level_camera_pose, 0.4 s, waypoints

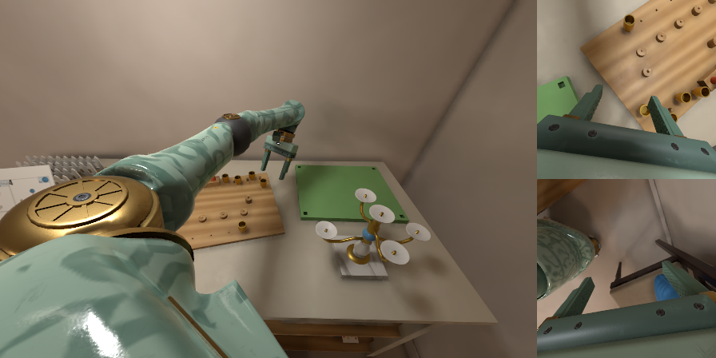R 440 618 -236, 0 100 0, 97 0 -25, 110. L 15 451 556, -30 88 -38, -79 0 62, 74. Base. Head 50 41. Camera 1389, 0 66 75, 100 0 0
R610654191500600500597500475110 L504613389470588462421500562074 B500500500 E500500

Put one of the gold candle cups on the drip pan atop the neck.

L482617400455587479457500590074
